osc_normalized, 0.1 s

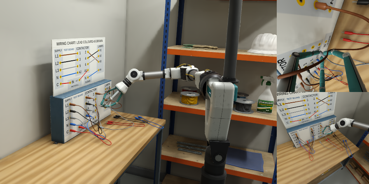R 668 -465 993, 65 25 -72, -72 48 -49, 14, tips 0 -20 200, 10 2 196, -10 2 196. Base. Camera 270 1229 1525, 10 -97 -24, -99 -11 5

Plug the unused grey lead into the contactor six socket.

[0.009, 0.000, 0.001, 0.003, -0.006, 0.004, 1.00, 0.000, 0.000, 0.000, 0.000, 0.000, 0.000, 0.000, 0.000, 0.000, 0.000, 0.000, 0.000]
